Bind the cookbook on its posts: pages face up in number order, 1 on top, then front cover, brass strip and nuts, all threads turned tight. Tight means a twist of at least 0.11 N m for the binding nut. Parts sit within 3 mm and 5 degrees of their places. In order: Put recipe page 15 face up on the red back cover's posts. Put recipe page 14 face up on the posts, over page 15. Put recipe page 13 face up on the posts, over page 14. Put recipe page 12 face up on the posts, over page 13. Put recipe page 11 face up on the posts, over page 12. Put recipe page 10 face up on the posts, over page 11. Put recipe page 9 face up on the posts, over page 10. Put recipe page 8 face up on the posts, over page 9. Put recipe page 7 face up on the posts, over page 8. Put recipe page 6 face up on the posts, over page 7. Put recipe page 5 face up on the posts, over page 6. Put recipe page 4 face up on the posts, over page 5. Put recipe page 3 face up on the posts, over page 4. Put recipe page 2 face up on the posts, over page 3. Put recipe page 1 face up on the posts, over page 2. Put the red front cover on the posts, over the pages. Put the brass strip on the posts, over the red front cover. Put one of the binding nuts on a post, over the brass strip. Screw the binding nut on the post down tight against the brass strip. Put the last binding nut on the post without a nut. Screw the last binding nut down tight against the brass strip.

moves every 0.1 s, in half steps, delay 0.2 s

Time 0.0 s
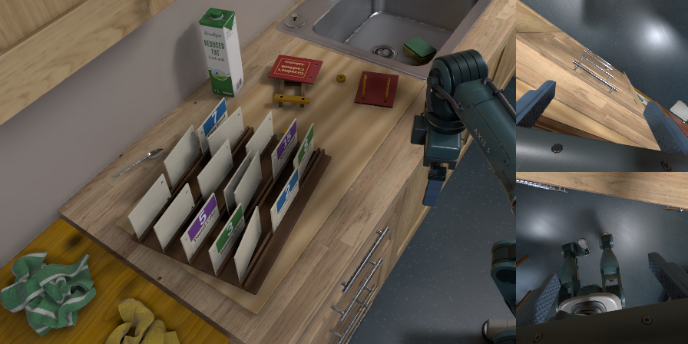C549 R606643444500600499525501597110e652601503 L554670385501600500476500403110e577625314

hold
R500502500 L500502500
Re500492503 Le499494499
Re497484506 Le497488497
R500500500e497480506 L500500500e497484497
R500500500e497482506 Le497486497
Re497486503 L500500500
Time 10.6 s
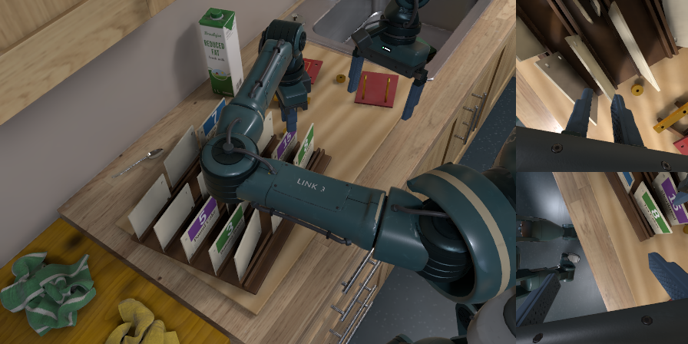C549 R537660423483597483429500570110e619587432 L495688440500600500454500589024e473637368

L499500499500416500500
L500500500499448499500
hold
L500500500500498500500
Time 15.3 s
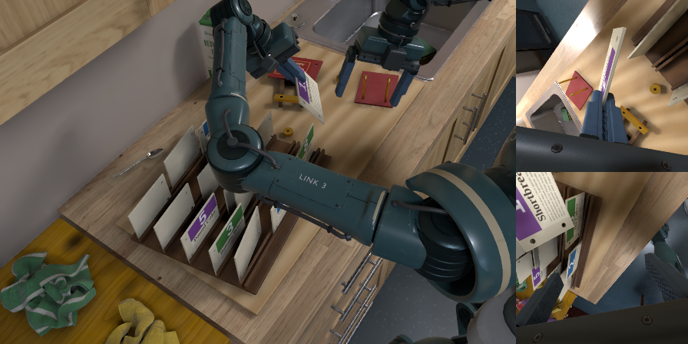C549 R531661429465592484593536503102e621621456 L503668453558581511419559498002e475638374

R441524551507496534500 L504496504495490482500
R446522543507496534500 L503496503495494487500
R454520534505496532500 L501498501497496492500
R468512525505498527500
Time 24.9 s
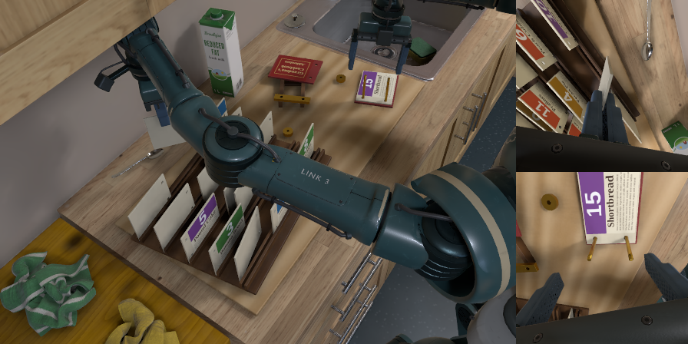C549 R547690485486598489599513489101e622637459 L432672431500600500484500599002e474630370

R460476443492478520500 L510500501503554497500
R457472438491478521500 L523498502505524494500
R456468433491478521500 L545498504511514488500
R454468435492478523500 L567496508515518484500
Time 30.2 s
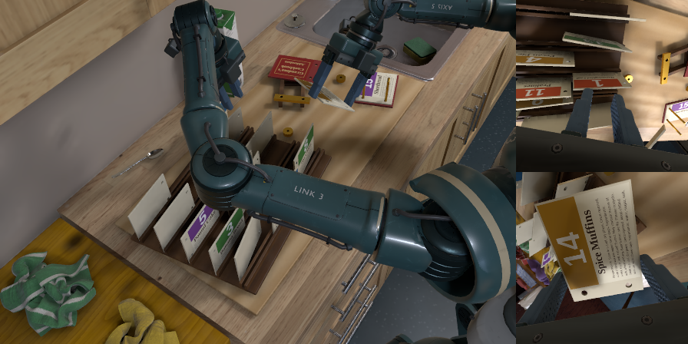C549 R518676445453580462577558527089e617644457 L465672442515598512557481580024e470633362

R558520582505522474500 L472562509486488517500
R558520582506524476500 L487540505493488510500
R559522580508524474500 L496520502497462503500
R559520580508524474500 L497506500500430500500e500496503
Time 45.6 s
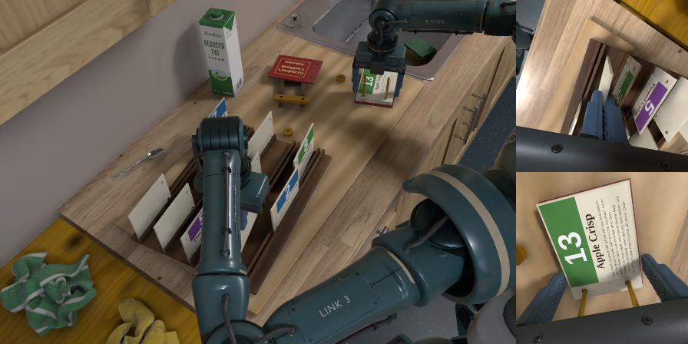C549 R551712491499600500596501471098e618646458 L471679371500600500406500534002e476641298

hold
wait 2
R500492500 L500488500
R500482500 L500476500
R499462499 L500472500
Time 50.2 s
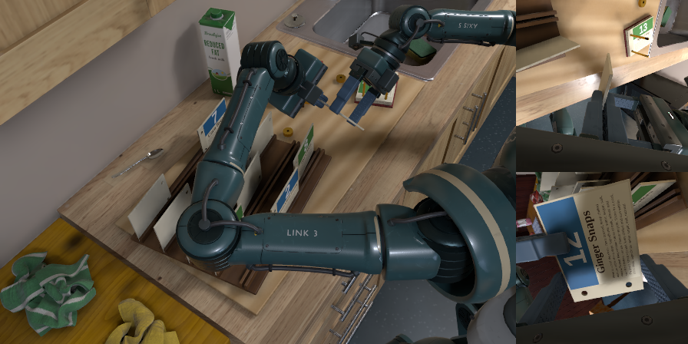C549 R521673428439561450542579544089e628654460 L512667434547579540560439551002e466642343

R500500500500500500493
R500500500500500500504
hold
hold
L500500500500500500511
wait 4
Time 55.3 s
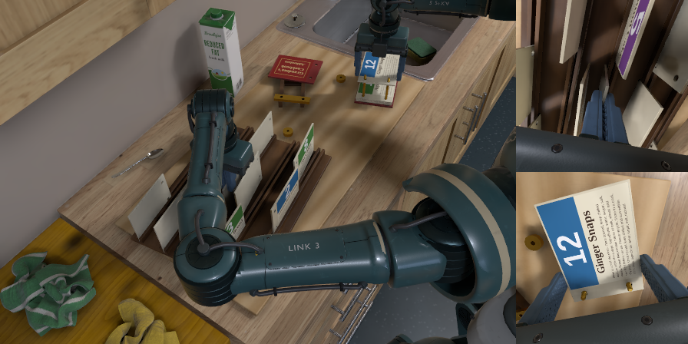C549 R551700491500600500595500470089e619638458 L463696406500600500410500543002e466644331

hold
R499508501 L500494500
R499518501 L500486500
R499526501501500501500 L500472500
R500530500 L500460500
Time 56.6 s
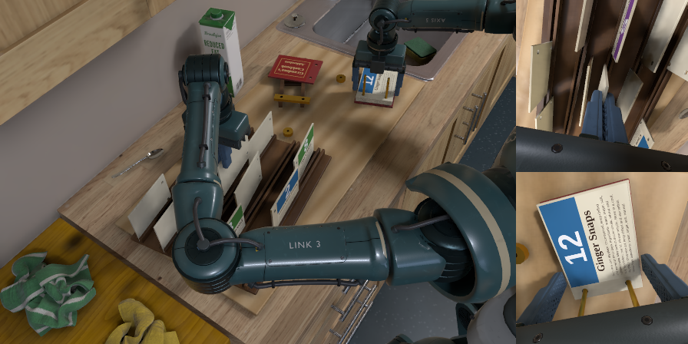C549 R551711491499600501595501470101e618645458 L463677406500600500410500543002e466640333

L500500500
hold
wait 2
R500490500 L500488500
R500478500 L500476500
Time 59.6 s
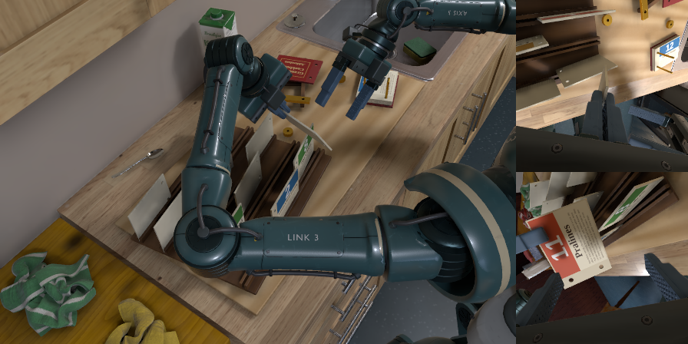C549 R517669428444567452557574537101e622646459 L494666429540586533564448557002e466641339

R497498494500496508500 L510496510
hold
R501500501500500500500 L500500500
hold
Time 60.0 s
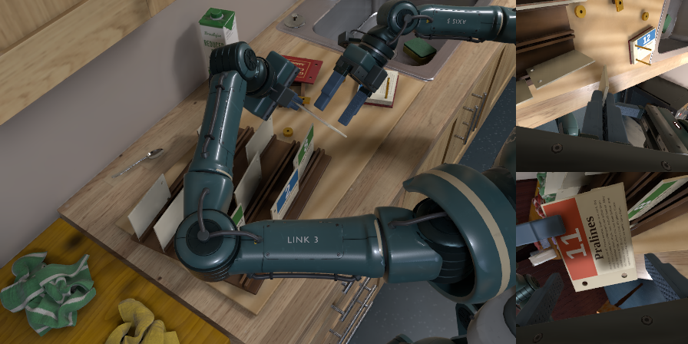C549 R515669425439561449547579540101e622651458 L499665432547579540560439551002e466642338

R499500499
R491506495
R487512490
R485514486
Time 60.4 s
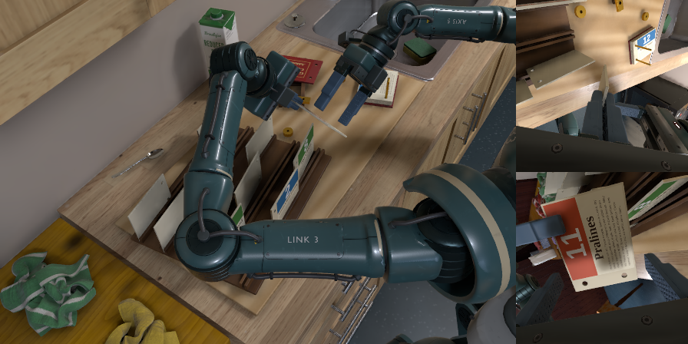C549 R514669425440561449547579540101e621651458 L499665432546579540560439551002e466642338

R487512488501500501483
R490506493
hold
R499502499
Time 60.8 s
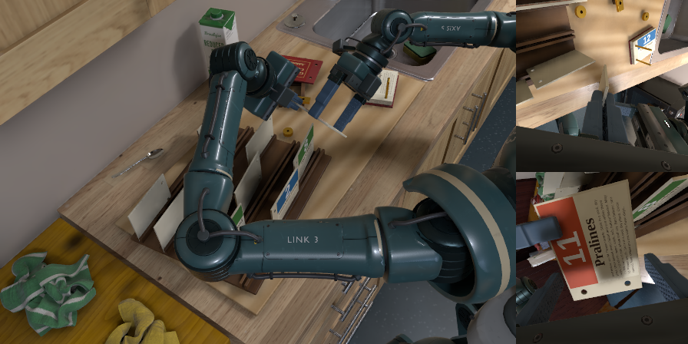C549 R512671422439561450546579540091e619652457 L499665432546579540560439551002e466642338

hold
hold
R500500500499498499493
R500500500499498499504
R500500500500500500500 L500500500501502499500
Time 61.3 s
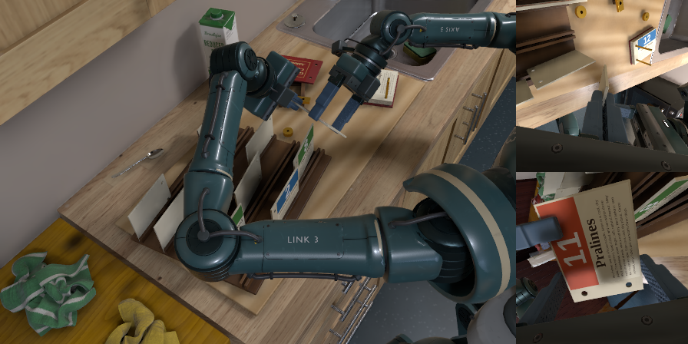C549 R511671422439561450546579540089e618652457 L499666432546579540560439551002e466642338

hold
hold
L500500500500500500511
hold
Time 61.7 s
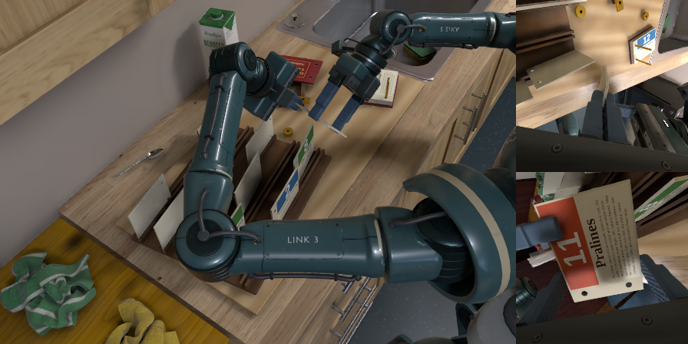C549 R512671422439562450547579540089e618652457 L499666432547579540560438551002e466642338

hold
hold
hold
hold
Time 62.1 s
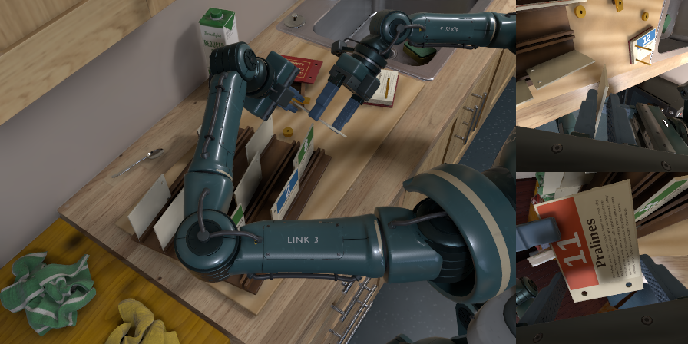C549 R512671422440561449546579540089e618652457 L499666432547579540560439551013e466642338

L496492496500500500511
L488482489
L477468481
L465460470
R504502504500504494500 L455468460
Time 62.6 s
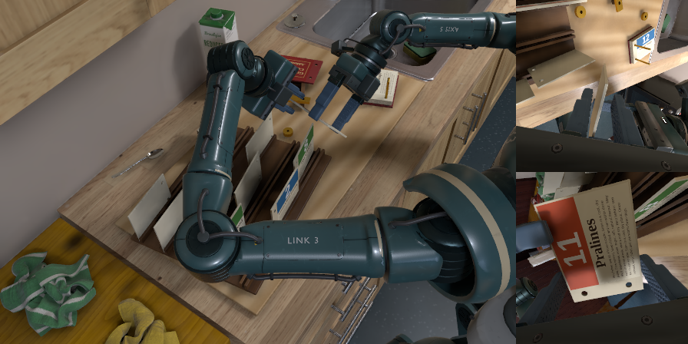C549 R512671422440561449546579540089e618652457 L497663430547579540560438551024e466641337

R507504513500508486500 L446482455
R512508522501512479500 L438496455496498502500
R518510531502516472500 L432510458490496505500
R527512544502518469500 L427524467485492508500
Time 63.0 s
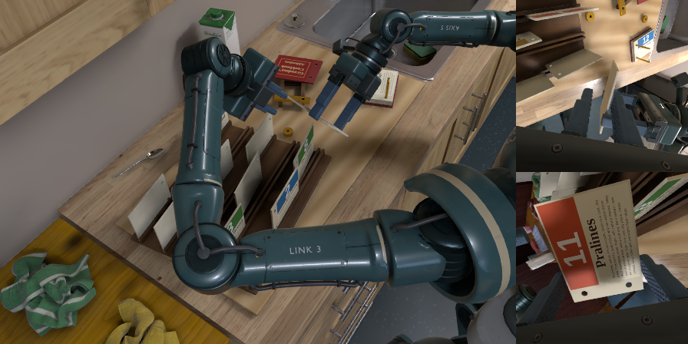C549 R513672424442565452553576538089e618649457 L487657422546579540560439551024e466641329

R533514556502520469500 L418532470479488511500
R537518565502520472500 L413536470476484513500
R542518575502520472500 L409538469475482515500
R548518583503522473500 L407538467474480516500
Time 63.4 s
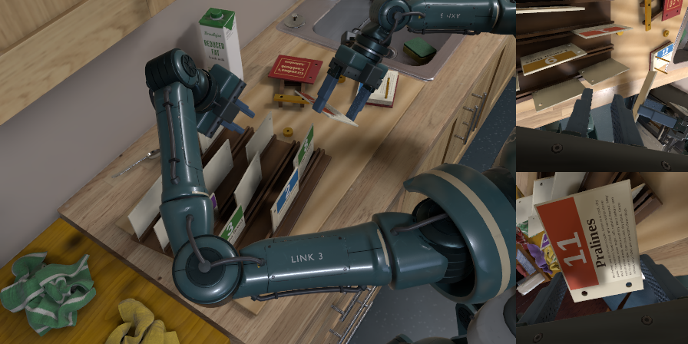C549 R519675435452578460574561530089e620643458 L470662414539586533559450563024e466641328

R551520589506522473500e514490502 L406538469475480518500e499490513
R551522589506522473500e510478504 L406538469477480519500
R551522589506524473500 L404538467478480520500
R551520592509524476500 L404544467478480520500
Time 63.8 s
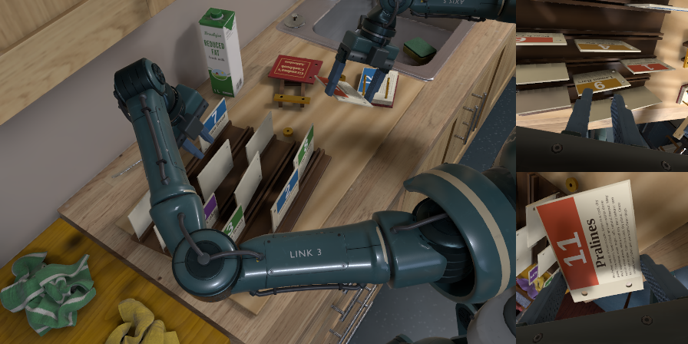C549 R528679451462587468587545519089e623641459 L452670408526594521555467577024e466640330

R551520589509524476500 L407548470479478519500
R548518586509526476500 L416554473482480519500
R543518579511526477500 L427554475486486517500
R539520567512526478500 L449536485490490513500
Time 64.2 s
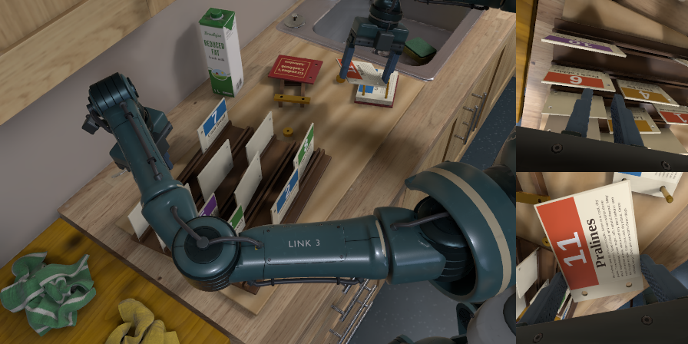C549 R541684473476595480597524502089e624636460 L428680399508599506543491590024e466641336

R534522560512526478500 L469518492493488507500
R530526550512526478500 L486508498497462503500
R522526538514524480500 L496502499499428501500
R515516525511520486500 L499500499500408500500
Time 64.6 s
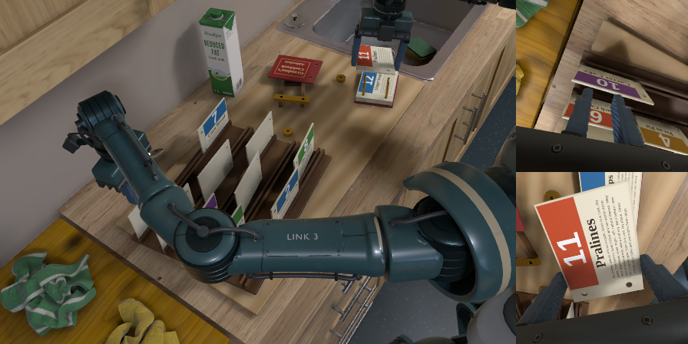C549 R549689488490599492598508483089e621635458 L419687396501600500532500595024e466642339

R510506515508514491500 L501500501501398501500
R506500508505508494500 L501500501500392500500e498498496
L500498500501394499500
L500498500501402499500
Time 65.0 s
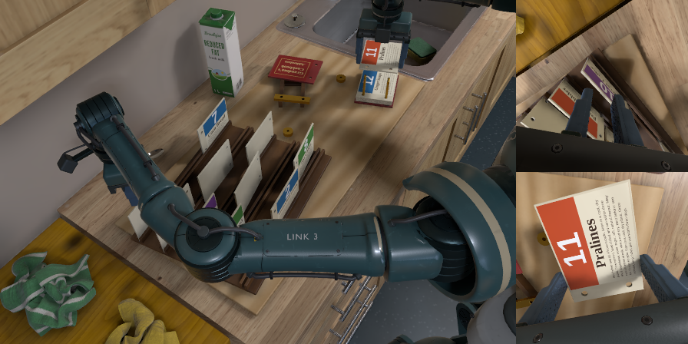C549 R552692493499600499596501471089e619635458 L418688396500600500473500596024e466642338

L500500500500414500500
L500500500500450500500
hold
L500502500500498500500
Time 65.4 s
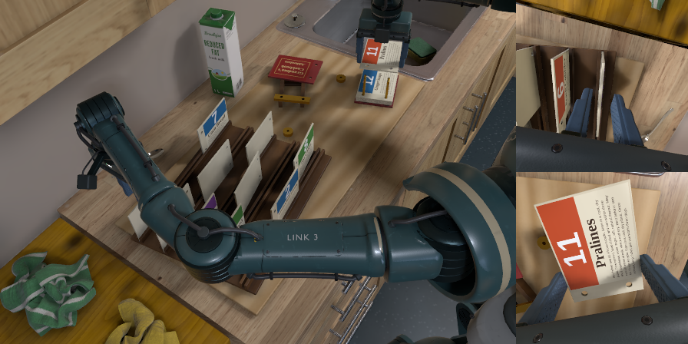C549 R552692493500600500595500470089e619635457 L418687396500600500413500549024e466642338

hold
L500500500
R499502499 L500502500500500500494
R498508496 L501512499
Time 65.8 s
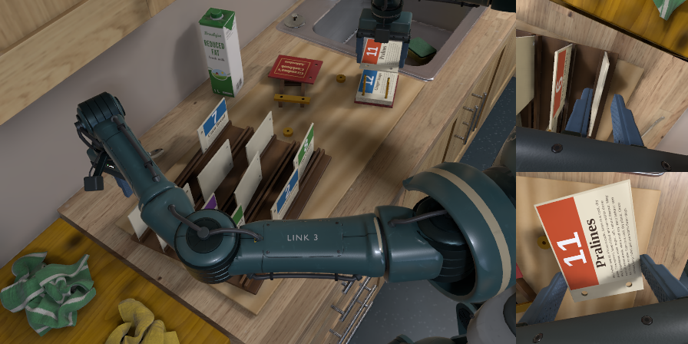C549 R552692493500600500595500470089e619635457 L418688396500600500411500546024e466643338

R497514492 L501526499
R497516492 L500536500
R497514492499500499500 L501542501
R498512496 L500534500
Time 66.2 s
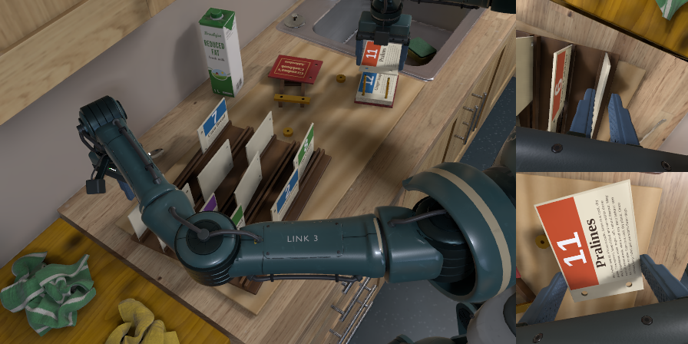C549 R552694492500600500596500470089e619636458 L419691396500600500411499546018e466644338

R499514499 L500522500499500499482
R500516500 L500510500
R500516500 L500504500500500500500
R500514500
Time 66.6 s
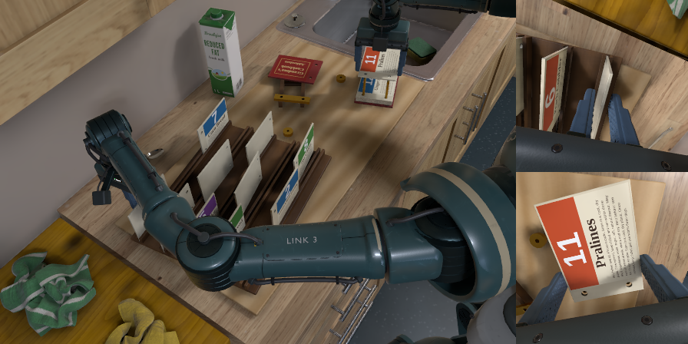C549 R551697491501600500596499470089e618638458 L419698396500600500411500546014e466646338

R500510500 L500500500
R500506500
hold
hold
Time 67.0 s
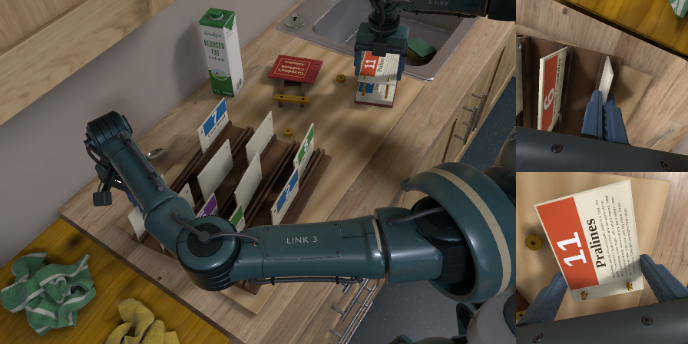C549 R551700491500600500596499470089e618639458 L419698396500600500411500546002e466646338

hold
R500508500 L500494500
R500516500 L500486500
R500524500 L500472500
R500530500 L500458500e497480500
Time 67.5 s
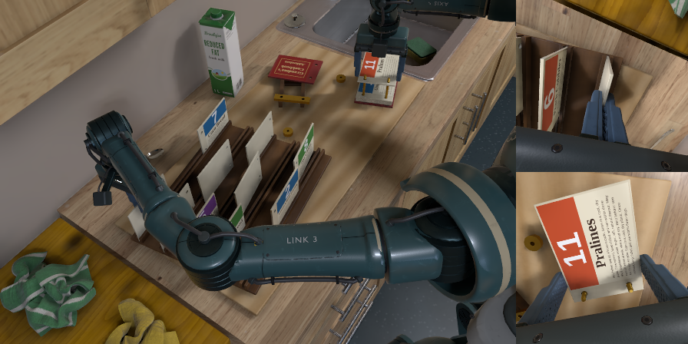C549 R551700491501600500596499470089e618639458 L419698396500600500411500546002e466646338

R500532500 L500446500
R500530500 L499440499
R500524500 L500446500
R500518500501500499512 L501456499
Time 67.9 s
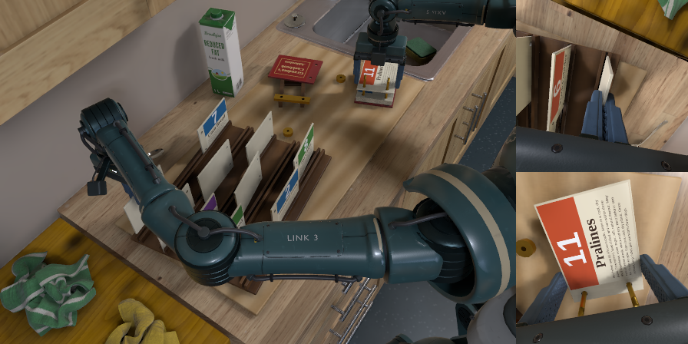C549 R551707491501600500596499470089e618643457 L419689396500600500411500546002e466642338

R500510500 L500468500
R500504500 L500480500
hold
hold
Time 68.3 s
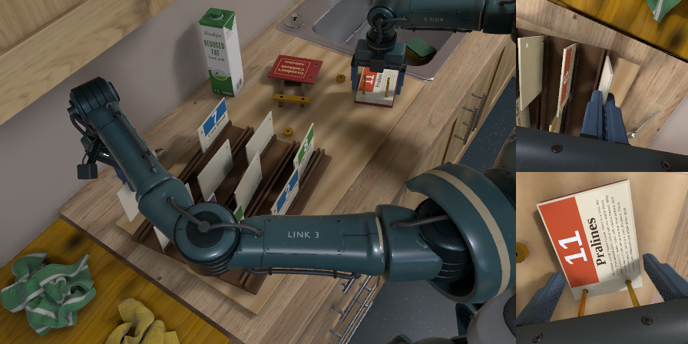C549 R551711491501600500596499471101e617645457 L419679396500600500411500546002e466639340

L500500500
hold
L501498501
R500494500 L503488503501508499500
R500484500 L507476504504516496500
R500466500499500501500 L513470507507526493500
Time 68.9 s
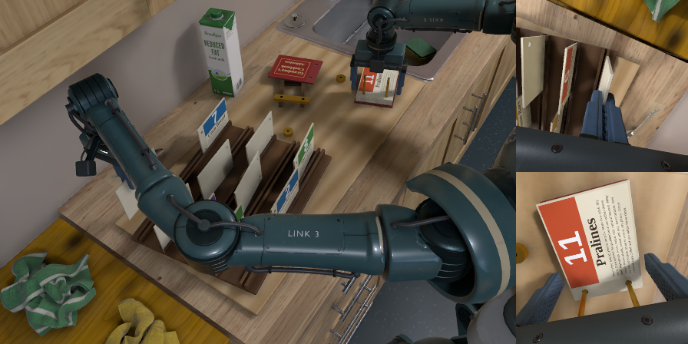C549 R551711491501600500596499470101e617645457 L419678396500600500411500546002e466639340

R499452499497498503500e507470501 L520472511508534494500
R496442493497492506500 L527482515510536493500
R493438487493486510500 L533492517510536493500
R488444483490482513500 L539498520511536494500
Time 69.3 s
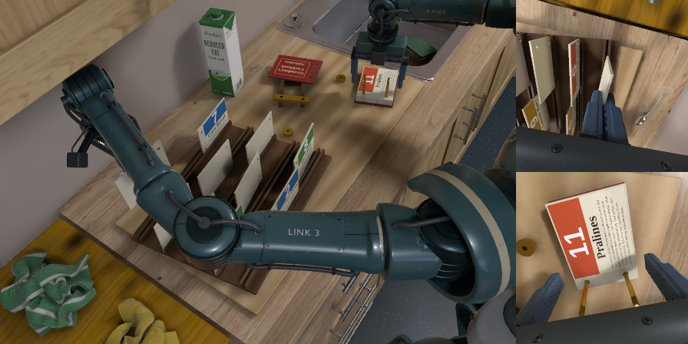C549 R551702491500600499596500472101e619639458 L422672398505600505424501565002e466637340

R484454479489480514500 L546498524511536494500
R478468471488480516500 L553498528513536493500
R476478467489478517500 L559498531514536494500
R473482461491478519500 L565496533513534495500
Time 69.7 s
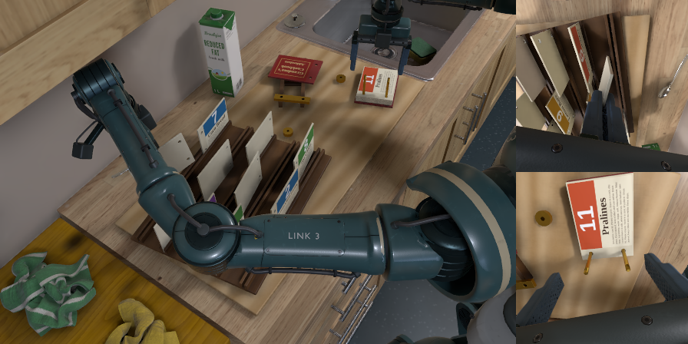C549 R548691486490599491599509485101e621636459 L432671403513599511444498583002e466639338

R470480456491480519500 L570496536514534497500
R465478450491480519500 L576496542515536495500
R462476447492480520500 L578496540515536495500
R459474442492480520500 L578494543517536497500
